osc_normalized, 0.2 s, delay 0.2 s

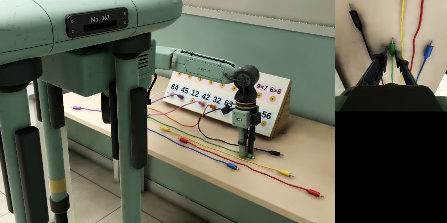R 630 -146 23, 0 -10 -100, -100 0 0, 21. Base. Camera -395 -631 636, 72 57 -40, 63 -77 3

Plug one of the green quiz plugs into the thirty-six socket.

[0.001, -0.002, -0.002, -0.014, -0.001, 0.001, 0.65, 0.000, 0.000, 0.000]
